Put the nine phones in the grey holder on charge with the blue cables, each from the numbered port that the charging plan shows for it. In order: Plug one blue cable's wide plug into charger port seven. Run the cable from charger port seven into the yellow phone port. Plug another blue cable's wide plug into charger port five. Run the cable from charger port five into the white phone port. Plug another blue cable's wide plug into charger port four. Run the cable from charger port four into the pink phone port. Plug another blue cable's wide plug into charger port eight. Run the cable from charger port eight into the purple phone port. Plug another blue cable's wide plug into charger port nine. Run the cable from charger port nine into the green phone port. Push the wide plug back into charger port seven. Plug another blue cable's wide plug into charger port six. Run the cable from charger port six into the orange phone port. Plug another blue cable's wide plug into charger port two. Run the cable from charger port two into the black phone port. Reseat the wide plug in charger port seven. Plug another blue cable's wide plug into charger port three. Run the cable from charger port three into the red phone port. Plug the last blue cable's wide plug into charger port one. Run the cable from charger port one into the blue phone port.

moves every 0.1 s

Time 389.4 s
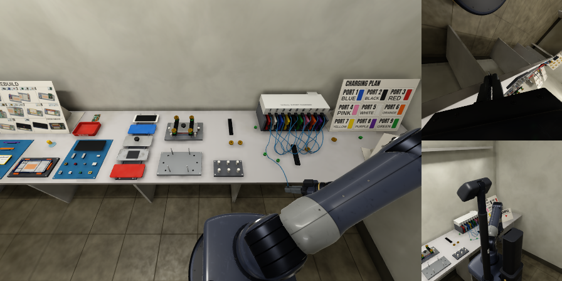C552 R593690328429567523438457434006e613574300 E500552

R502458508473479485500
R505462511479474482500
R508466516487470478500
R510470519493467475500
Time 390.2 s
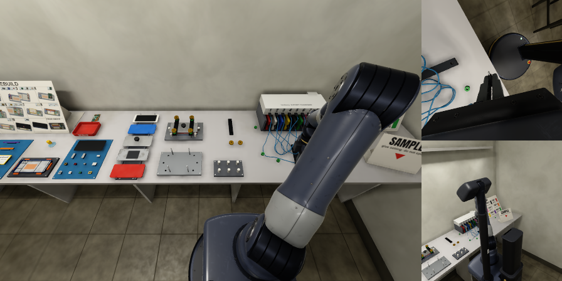C552 R601664346503596473488473404006e572546313 E500552

R514485535511461488500
R514488538512460493500
R515491540511459497500
R515493542510458500500
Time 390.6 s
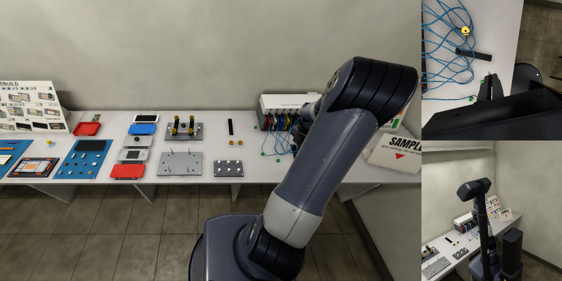C552 R607659363521598498546488412006e566542311 E500552

R514496544508458503500
R511498544506458504500
R508502544503459504500
R505506546501459504500
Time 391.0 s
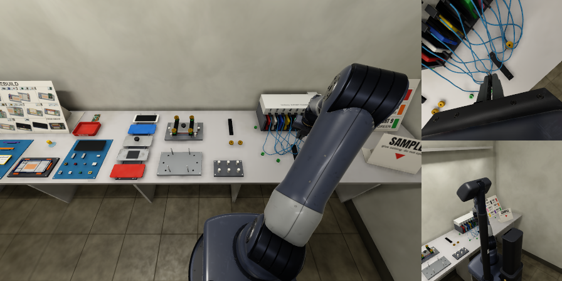C552 R612659383510598515590497456006e571547315 E500552

R502511545499463503500
R500515542498470502500
R499515534499478501500
R500514527499484501500
